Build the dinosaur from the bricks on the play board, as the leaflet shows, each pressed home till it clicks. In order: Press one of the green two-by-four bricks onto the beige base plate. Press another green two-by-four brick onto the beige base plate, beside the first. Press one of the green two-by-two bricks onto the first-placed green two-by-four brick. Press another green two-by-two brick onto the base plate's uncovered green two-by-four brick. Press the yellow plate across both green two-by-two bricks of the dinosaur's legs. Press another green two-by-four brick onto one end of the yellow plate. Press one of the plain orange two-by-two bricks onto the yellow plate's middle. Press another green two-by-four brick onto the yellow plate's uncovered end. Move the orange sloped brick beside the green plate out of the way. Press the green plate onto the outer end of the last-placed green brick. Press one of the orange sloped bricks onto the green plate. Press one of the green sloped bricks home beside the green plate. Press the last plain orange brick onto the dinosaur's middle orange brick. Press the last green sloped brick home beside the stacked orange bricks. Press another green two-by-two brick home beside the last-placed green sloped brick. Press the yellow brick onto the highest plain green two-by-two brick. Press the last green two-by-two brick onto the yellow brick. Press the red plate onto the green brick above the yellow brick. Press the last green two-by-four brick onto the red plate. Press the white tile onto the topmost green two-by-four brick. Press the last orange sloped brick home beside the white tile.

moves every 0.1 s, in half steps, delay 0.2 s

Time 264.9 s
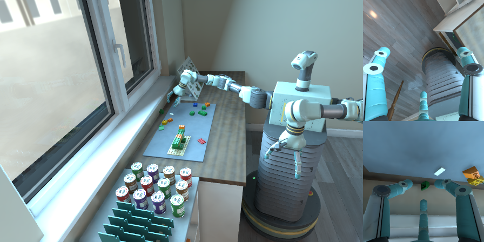C531 R476684634450587504450475417054t500465647i530518647m470518647e573652638 L603659427501600500411500545142t500582647i571459647m429459647e673606431

Re491520495 L504546501e496552505
R503498500e493518496 L504540501e496546505
Re493516496 L502536501e496540502
Re493514496 L502530501e496534502
L502524501e494528501
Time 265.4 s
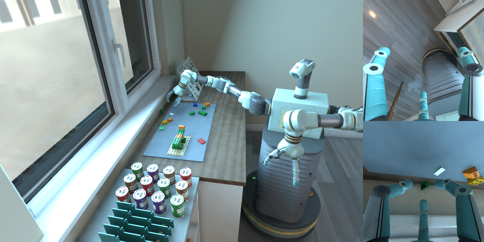C531 R476684634450587504450475417054t500465647i530518647m470518647e572656637 L603668427501600500411500545142t500582647i571459647m429459647e673616432

L502518501e496522502
L504510501
hold
hold
L503500500
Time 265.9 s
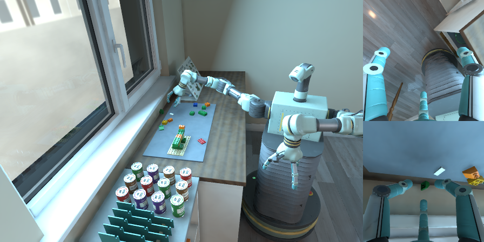C531 R476684634450587504450475417054t500465647i530518647m470518647e571657637 L603672427501600500411500545142t500582647i571459647m429459647e673621432

L502500501
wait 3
R501500498507494501500t500506500i495497500m505497500
R500500497516486503500
R498502493532474505500t500506500m505497500
R496504489546462507500t500503499i497498499m503498499
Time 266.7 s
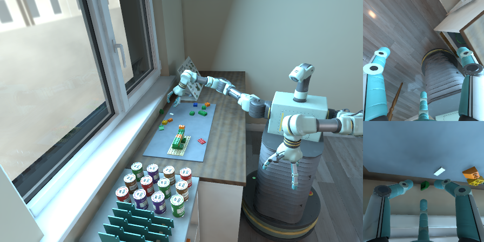C531 R476684634450587504451476416048t500468647i528516647m472517647e571658637 L603673427501600500411500545142t500582647i571459647m429459647e673621432

R493506486559452507500t500509497i489494496m511493496
R491506482567446506500t500503499i496498499m504497499
R487508481573444503500t500506498i492495497m508495497
R484510482575444500500t500496502i504502502m496503502
R482510480575446497500m495503502
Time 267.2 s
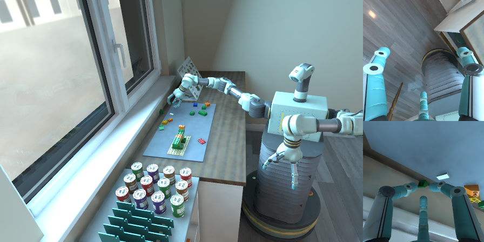C531 R474685632444581518476504403029t500477645i519511645m481511645e573656638 L603673427501600500411500545142t500582647i571459647m429459647e673621432

R481512482578448494500
R481512482577450491500e479468485
R478514482579452489500
R476516483578454486500
R473516483579458485500
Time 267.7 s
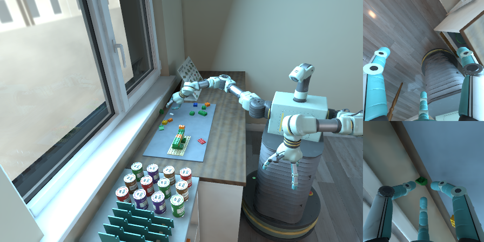C531 R470688629437569535509552415037t500473647i523513646m477513647e573650637 L603673427501600500411500545142t500582647i571459647m429459647e673621432

R471516484578460484500
R471516484576464482500
R477514487564472485500e450460459
R482510490549480488500e456456459
R491506495e471464469
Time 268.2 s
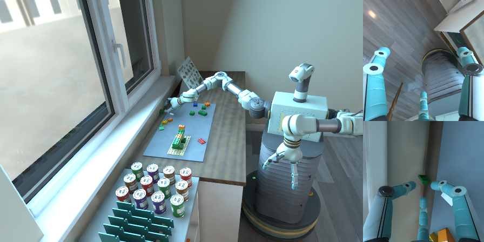C531 R465691626432554549534583456037t500473647i523513646m477513647e566642631 L603673427501600500411500545142t500582647i571459647m429459647e673622432

hold
hold
hold
hold
hold
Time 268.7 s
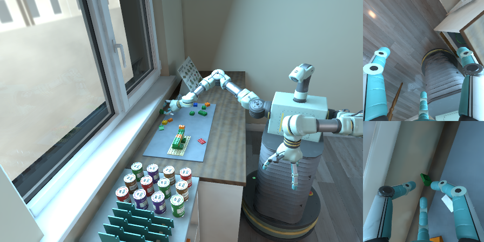C531 R463692625431549553540587473037t500473647i523513646m477513647e561636626 L603673427501600500411500545142t500582647i571459647m429459647e673622432

hold
R499496502
R496498505
R492498506
R491500508
R490502510
R490502510
R490504510
